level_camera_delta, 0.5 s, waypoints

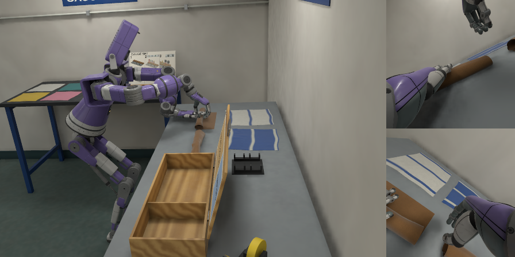R 5 665 1880, -11 99 1, 99 11 -10, 22, tips 15 28 124, 21 65 126, 4 65 126, -13 66 121. L -30 795 2055, 51 84 -18, -85 52 1, 30, tips 55 -103 76, 27 -143 97, 4 -153 102, -18 -147 96. Base. Camera 1628, -2 37 93, 100 6 0

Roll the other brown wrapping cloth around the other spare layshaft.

R501501500500500500499t500499500i500500500m500501499r500500500 L499507499499500502499t500500499i500499500m500500500r500507507 B500500500
